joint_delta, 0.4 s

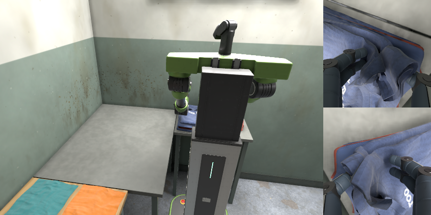R joints -22 45 56 -10 -82 -156, 661 12 917, -34 -1 -94, -94 5 34, 42, tips 0 -31 145, 12 28 146, -12 28 146. L joints -3 33 76 -9 -90 -166, 642 208 915, -35 -2 -94, 91 24 -34, 34, tips 0 25 144, 12 -25 146, -12 -26 146. Torso joints 627. Base. Camera -1012 144 1760, 88 14 -46, 17 -99 2

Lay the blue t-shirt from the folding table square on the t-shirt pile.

R502516481500503499498t500501500i500500500m500500500 L501513490500498499478t500490499i500510499m500511499 B500500500
